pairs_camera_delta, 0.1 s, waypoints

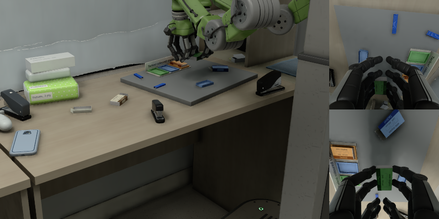R 134 -216 1826, -5 94 34, 77 25 -58, 32, tips 18 -23 147, 18 25 146, -18 24 146, -18 -23 146. L 67 -197 1761, 7 88 47, -77 -25 59, 6, tips 18 11 146, 18 -11 146, -18 -11 146, -18 11 146. Base. Camera 625, 1 -92 -39

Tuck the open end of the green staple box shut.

R: position x=+5 y=+1 z=+11 rotation rx=+0.4 ry=-10.5 rz=-5.1 grip=-15 thumb thumb_x=+0 thumb_y=+7 thumb_z=-2 index index_x=+0 index_y=-12 index_z=-3 middle middle_x=+0 middle_y=-13 middle_z=-4 ring ring_x=+0 ring_y=+12 ring_z=-4 | L: position x=-30 y=+5 z=+13 rotation rx=-0.6 ry=-10.9 rz=-3.9 grip=+12 thumb thumb_x=+0 thumb_y=+6 thumb_z=+0 index index_x=+0 index_y=-6 index_z=+0 middle middle_x=+0 middle_y=-6 middle_z=+0 ring ring_x=+0 ring_y=+6 ring_z=+0 | base forward=+0 left=+0 turn_left=+0.0
